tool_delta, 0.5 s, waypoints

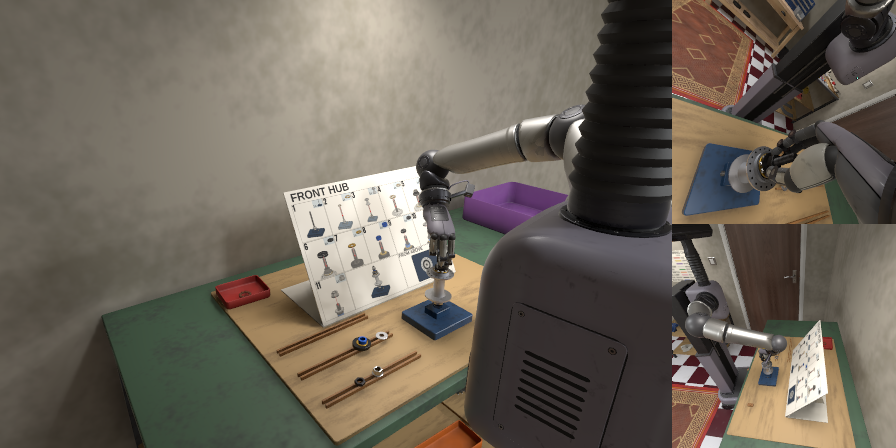R 215 395 783, 0 100 0, -1 0 -100, 10, tips 11 27 104, 20 50 105, 5 50 105, -9 34 51. Base. Camera 549, 0 37 93, 100 1 0

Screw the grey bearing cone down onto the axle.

R500502500500501642490t503514496i499493498m500494497r500501497 B500500500
